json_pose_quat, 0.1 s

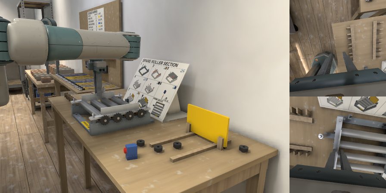R 569 111 105, 0 -1 -100, -18 -98 1, 19. L 464 434 194, 0 0 -100, 98 -18 0, 43. Base. Camera -27 -907 375, 65 72 -24, 74 -67 1
{"right": {"position": [0.569, 0.111, 0.105], "rotation": [0.005, 0.996, -0.090, -0.002], "gripper": 0.019}, "left": {"position": [0.464, 0.434, 0.194], "rotation": [0.002, 0.769, 0.639, 0.001], "gripper": 0.043}, "base": [0.000, 0.000, 0.000]}

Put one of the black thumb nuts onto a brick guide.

{"right": {"position": [0.564, 0.087, 0.149], "rotation": [0.005, 0.994, -0.112, -0.003], "gripper": 0.043}, "left": {"rotation": [0.001, 0.769, 0.639, 0.001]}}
